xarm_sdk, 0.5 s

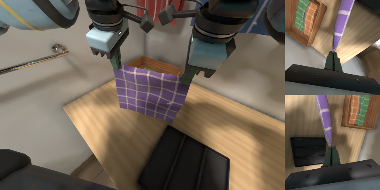R 465 -52 281, 26 3 -97, 96 -11 25, 2. L 494 162 284, 27 13 -95, -96 12 -25, 2. Base. Head 12 45. Camera 215 17 445, 69 15 -71, 21 -98 0
right.set_servo_cartesian([464.6, -52.3, 280.5, 165.2, -3.5, 84.4])
right.set_gripper_position(19)
left.set_servo_cartesian([494.1, 161.9, 283.8, -165.3, 9.2, -94.8])
left.set_gripper_position(19)
base.move(0.0, 0.0, 0.0)
head.move(12.1, 44.9)

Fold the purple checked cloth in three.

right.set_servo_cartesian([464.6, -52.3, 280.5, 165.2, -3.4, 84.5])
right.set_gripper_position(0)
left.set_gripper_position(0)
base.move(3.1, 0.0, -1.8)
head.move(12.0, 45.0)
